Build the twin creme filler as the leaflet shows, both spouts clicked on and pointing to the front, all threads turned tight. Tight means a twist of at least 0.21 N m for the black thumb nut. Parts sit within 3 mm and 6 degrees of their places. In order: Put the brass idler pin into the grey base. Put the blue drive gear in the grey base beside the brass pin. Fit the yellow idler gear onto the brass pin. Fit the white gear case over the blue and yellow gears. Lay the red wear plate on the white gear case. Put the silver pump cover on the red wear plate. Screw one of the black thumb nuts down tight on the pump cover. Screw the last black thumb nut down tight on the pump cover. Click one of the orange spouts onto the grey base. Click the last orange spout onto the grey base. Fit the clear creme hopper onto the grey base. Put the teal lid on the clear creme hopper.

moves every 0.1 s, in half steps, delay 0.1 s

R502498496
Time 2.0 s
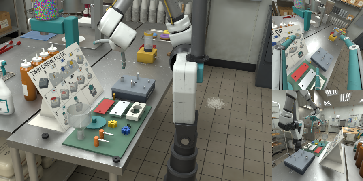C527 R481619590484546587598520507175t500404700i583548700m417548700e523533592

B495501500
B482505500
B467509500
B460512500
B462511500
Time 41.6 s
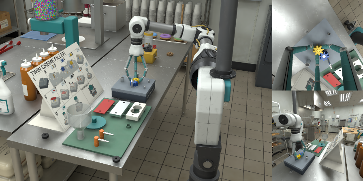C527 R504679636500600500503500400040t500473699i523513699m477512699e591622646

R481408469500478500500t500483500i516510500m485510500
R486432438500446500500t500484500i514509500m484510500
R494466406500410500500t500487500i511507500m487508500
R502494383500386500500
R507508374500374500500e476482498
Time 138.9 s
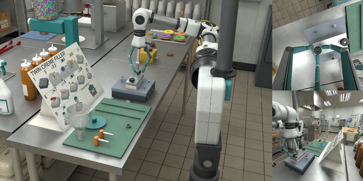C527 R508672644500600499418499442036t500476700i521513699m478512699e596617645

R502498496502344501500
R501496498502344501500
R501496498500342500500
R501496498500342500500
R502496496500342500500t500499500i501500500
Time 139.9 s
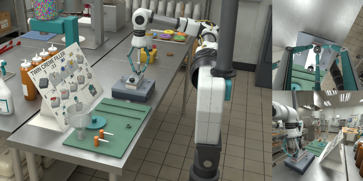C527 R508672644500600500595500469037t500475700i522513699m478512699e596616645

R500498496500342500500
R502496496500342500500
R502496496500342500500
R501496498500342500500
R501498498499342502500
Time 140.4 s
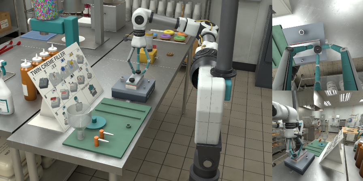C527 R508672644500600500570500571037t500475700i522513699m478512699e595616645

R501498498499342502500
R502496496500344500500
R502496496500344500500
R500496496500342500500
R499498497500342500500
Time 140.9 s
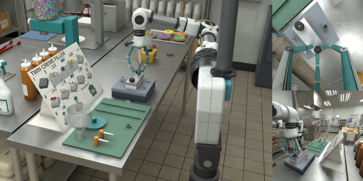C527 R508672644500600500468500595037t500475700i522513699m478512699e595616645

R501498498500342500500
R501496498500350500500t500503500i498499500m502499501
R502496496500392500500t500506500i496497500m504498501
R502496496500440500500m504498500
Rt500506500i496497500m505497500
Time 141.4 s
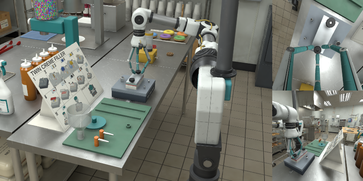C527 R508672644500600500406500534029t500480700i519510699m481510700e595616645

Rt500506500i496498500m505497500e501506503
Rt500501500i496498500m501500500
Rt500505498i495497498m506497497
Rt500512496i487493495m515492494
Rt500515495i484491494m518490493
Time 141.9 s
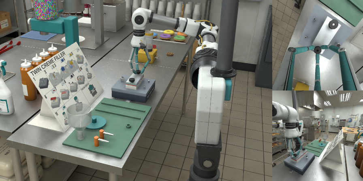C527 R508672644500600500405500532024t500482700i516509699m483509699e595616645

hold
R499496497500508500500
R499496497500548500500
R499496497500596500500
R500496496502634501500t500515495i482490493m518488493
R502496496502650501500t500517494i479489492m520487492
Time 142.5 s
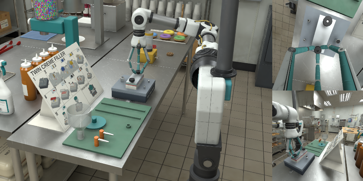C527 R508672644500600500426500567024t500482699i516508699m484510699e595616645

R502496496502656501500t500519494i477488491m523485491
R501496498500656500500t500513496i484492494m516489494
R501496498500658500500
R501496498500658500500
R502496496502658501500
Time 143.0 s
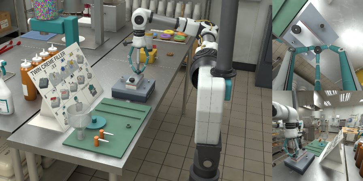C527 R508672644500600500526500597024t500483699i516509699m484510699e595616645

R502496496502650501500
R502496496500608500500
R502496496500560500500
R502496496500524500500e501506503
hold
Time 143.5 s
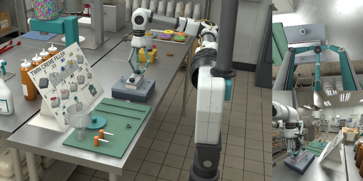C527 R508672644500600500582500558024t500483699i516509699m484510699e595616645

Ri483492494m515488494
hold
hold
hold
R502496496500548500500
R502496496500598500500
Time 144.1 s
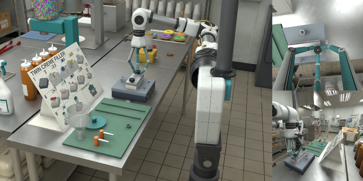C527 R508672644500600500583500556024t500483699i516509699m484510699e595616645

R502496496500638500500
R502496496500652500500
R502496496500656500500t500514495i480491492m517487493
R503496495500658500500t500516494i478489491m519485492
R503496495500658500500t500518494i476488490m521484491
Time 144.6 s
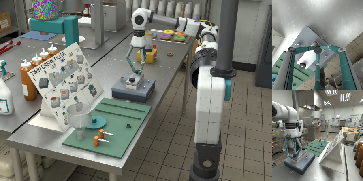C527 R508672644500600500594500466023t500483699i516509699m484509699e595616645

R503496495500658500500
R501496494500658500500
R500496496500658500500
R500496496501658498500
R500496496501656498500
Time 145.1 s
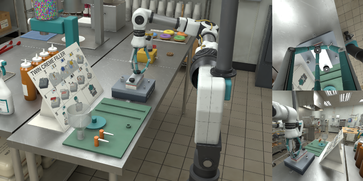C527 R508672644500600500511500401023t500482699i516509699m484508699e595616645

R500496496500656500500
R500496496500658500500e504504502
R500496496502658501500
R500496496500650500500t500514496i483491494m517489494
R500496496500608500500t500505498i494497498m506496498
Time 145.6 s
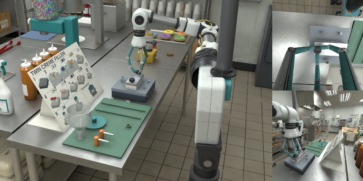C527 R508672644500600500416500446023t500482699i515509699m483508699e595616645

R500496496500562500500t500499500i501500500m500501500
Rt500499500i501501500m499501500
Rt500499500i502501500m499501500
Rt500499500i502502500m498501500
Rt500496500i503502500m497502500
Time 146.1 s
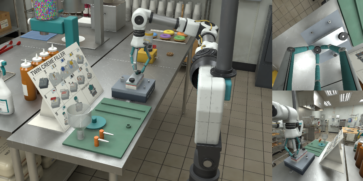C527 R508672644500600500402500480029t500479699i518510699m481510700e595616645

Rt500496500i503502500
hold
hold
R503498499500492500500i501501500
R503498499500450500500
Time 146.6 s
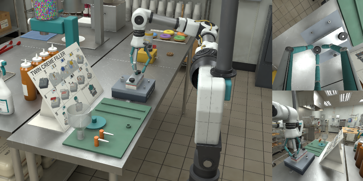C527 R508672644500600500402500479036t500475700i521512699m478512700e595616645

R501498498500404500500
R501496498500366500500
R502496496500350500500
R502496496500344500500
R502496496500342500500
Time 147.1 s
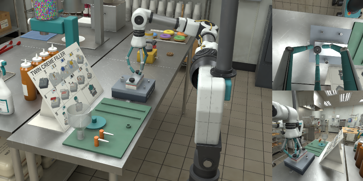C527 R508672644500600500450500413037t500475700i522512699m478512700e595616645

R502498496500342500500
R501498498500342500500
R501498498499344502500
R501496498499344502500
R502496496500342500500e504506502
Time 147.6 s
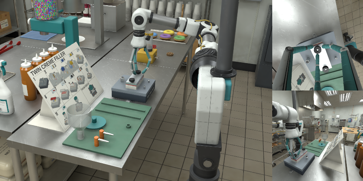C527 R508672644500600500555500417037t500475700i522512699m478512700e595616645

R502496496500342500500
R500496496500342500500
R502496496500342500500
R502498496500342500500
R502498496500342500500
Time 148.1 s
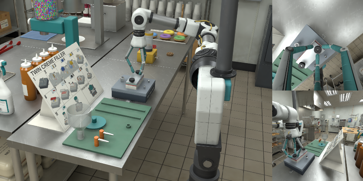C527 R508672644500600500599500513037t500475700i522512699m478512700e595616645

R501498498500342500500
R501496498499342502500
R502496496499344502500
R502496496500344500500
R502498496500344500500
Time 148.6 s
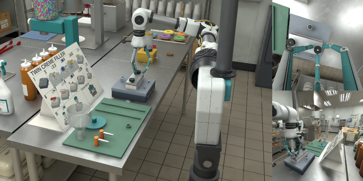C527 R508672644500600500533500594037t500475700i522512699m478512700e595616645

R501498498500342500500
R501498498500342500500
R501496498500342500500
R502496496500342500500
R502496496500350500500t500503500i498499500m503499500
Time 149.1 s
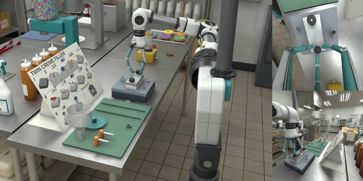C527 R508672644500600500430500572037t500475700i522512699m478512700e595616645

R502498496500392500500t500505500i496498500m505497500
R502498496500440500500t500505500m505497500
R501498498500476500500t500505500i496498500m505497500
Rt500505500i496498500m501500499
Rt500500499
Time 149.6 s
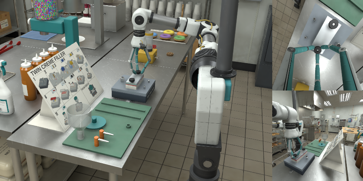C527 R508672644500600500405500531027t500481700i517510699m482509700e595615645

Rt500504499i496498499m507497498
Rt500511496i489493495m516492495
R502496496500508500500t500514496i485491494m519490494
R502496496500550500500m517490494e501506503
R500496496500598500500
R500496496500634500500i485492495m516489494
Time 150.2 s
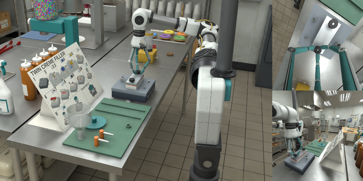C527 R508672644500600500410500544024t500482699i516509699m484510699e595616645

R500496496500650500500
R500496496500654500500
R500496496500656500500
R502496496500658500500
R502496496502658501500i485492495m516488494
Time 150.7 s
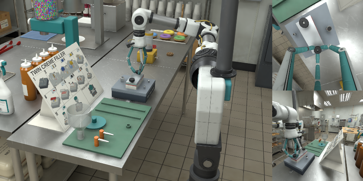C527 R508672644500600500493500600024t500482699i516509699m484510699e595616645

R502496496502658501500
R502496496500658500500i484492494
R502496496500658500500
R502496496500658500500
R502496496500658500500
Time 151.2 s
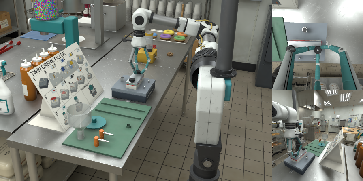C527 R508672644500600500586500551024t500482699i516509699m484509699e596616645

R502496496500658500500e499506502
R502496496500658500500
R502496496500658500500
R502496496501658498500
R502496496501658498500i484493494m514488494
